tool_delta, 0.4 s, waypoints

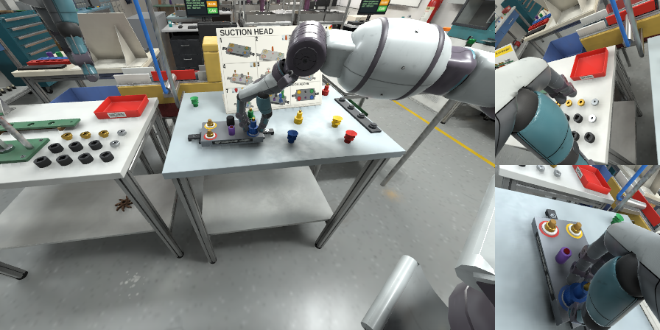R 18 322 500, 0 100 0, -84 0 54, 23, tips 15 34 153, 35 77 155, 8 78 155. L -333 113 410, 0 100 0, 62 0 -78, 119, tips 22 14 152, 30 -130 154, 6 -130 154. Base. Camera 379, 0 71 71, 100 0 0

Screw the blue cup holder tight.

R498500500500500500516t504492500i498512499m500509499 L501500500
